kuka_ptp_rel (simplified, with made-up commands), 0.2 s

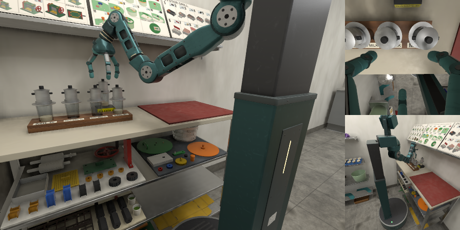R joints -34 53 96 16 -111 168, 494 318 230, 0 0 -100, -53 -85 0, 109, tips 0 -63 153, 54 31 152, -55 32 153. Torso joints 636. Base. Camera -342 496 266, 80 -54 -26, -55 -84 3

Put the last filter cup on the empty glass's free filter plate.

PTP_REL {A1 -0.06, A2 -0.11, A3 0.50, A4 0.00, A5 -0.35, A6 0.14}
GRIP(109.7)
